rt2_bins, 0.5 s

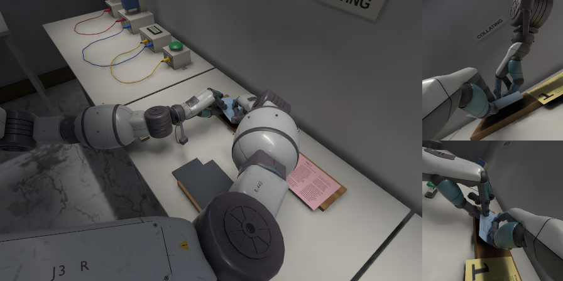R 870 32 804, 9 16 -98, 48 86 18, 0, tips 44 96 117, 40 134 150, 8 50 80. L 827 110 842, 76 -1 -65, -65 1 -76, 0, tips 21 -48 154, 25 -66 156, 9 -54 92. Base. Camera 366 -424 1453, 41 53 -75, 79 -61 0

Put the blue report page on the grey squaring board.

0 126 59 157 128 128 128 255 128 128 128 128 130 128 128 128 128 125 129 140 106 130 146 255 129 120 126 129 134 126 128 129 125 128 128 128
